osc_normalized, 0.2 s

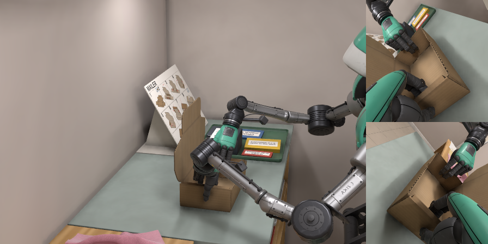R 556 -109 43, 19 6 -98, -2 100 6, 3, tips 15 41 122, 22 59 124, 6 59 123, -10 44 56, -22 42 51. L 562 125 44, 19 -7 -98, -1 100 -7, 3, tips 15 -39 123, 25 -57 124, 6 -58 123, -10 -43 56, -22 -42 51. Base. Camera 233 1517 736, 26 -91 -31, -96 -27 -1

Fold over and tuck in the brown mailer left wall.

[0.000, 0.000, 0.000, 0.000, 0.000, 0.000, 0.99, -0.008, -0.006, 0.006, 0.000, 0.000, 0.000, 0.000, 0.000, 0.000, 0.000, 0.000, 0.000, 0.000, 0.000, 0.000, 0.000, 0.000, 0.000, 0.000, 0.000, 0.000, 0.61, -0.026, 0.251, 0.070, 0.010, -0.043, 0.022, 0.002, -0.036, 0.019, 0.000, 0.000, 0.000, 0.000, 0.000, 0.000, 0.000, -0.001, -0.002]
